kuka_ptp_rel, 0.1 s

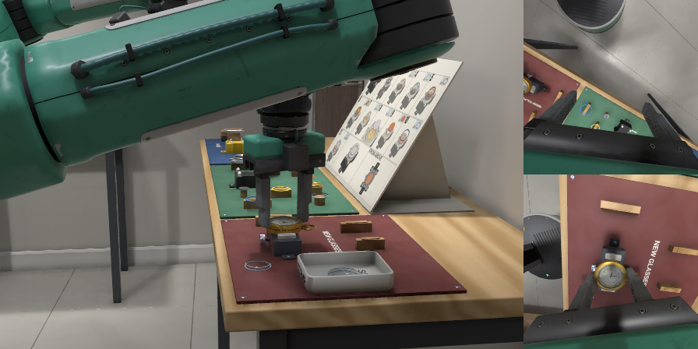R joints 106 19 -107 98 -76 77 -11, 557 -16 48, 0 0 -100, 100 -8 0, 53. L joints 114 54 -94 115 110 -98 62, 491 247 183, 0 0 -100, 0 100 0, 110. Torso joints 557. Camera 72 -802 329, 48 85 -23, 87 -49 0

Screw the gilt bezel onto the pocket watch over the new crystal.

R: PTP_REL {A1 1.10, A2 -0.36, A3 -1.40, A4 0.04, A5 0.97, A6 -1.18, A7 11.82}
R: GRIP(42.8)
